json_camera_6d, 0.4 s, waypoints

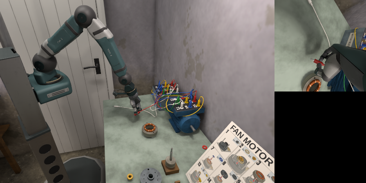R 6 140 973, 23 96 -17, 34 8 94, 0, tips 18 35 106, 19 55 108, 6 45 63. Base. Camera 657, -3 -87 -49
{"arm": {"position": [0.006, 0.140, 0.973], "rotation": [-0.909, 0.276, 0.311, 0.344, 0.078, 0.936], "gripper": 0.000, "thumb": [0.018, 0.035, 0.106], "index": [0.019, 0.055, 0.108], "middle": [0.006, 0.045, 0.063]}, "base": [0.000, 0.000, 0.000]}

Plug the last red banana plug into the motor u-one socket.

{"arm": {"position": [-0.037, 0.142, 0.967], "rotation": [-0.934, 0.184, 0.305, 0.327, 0.103, 0.939], "gripper": 0.000, "thumb": [0.020, 0.052, 0.096], "index": [0.022, 0.039, 0.098], "middle": [0.006, 0.044, 0.062]}, "base": [0.000, 0.000, 0.000]}
